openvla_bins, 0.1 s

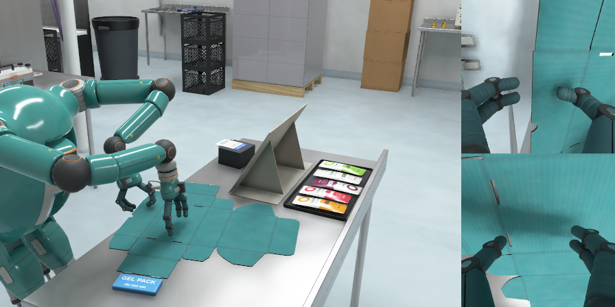R -169 212 1499, 12 93 34, 22 -36 91, 95, tips 0 -56 146, 12 56 147, -12 56 147. L -309 190 1667, 33 90 28, 92 -23 -32, 48, tips 0 33 130, 12 -32 131, -12 -32 131. Base. Camera 797, 1 -93 -37

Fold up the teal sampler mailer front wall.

128 133 131 128 128 128 193 128 128 128 128 128 128 128 128 128 128 128 128 128 128 128 97 128 128 128 128 128 128 128 128 128 128 128 128
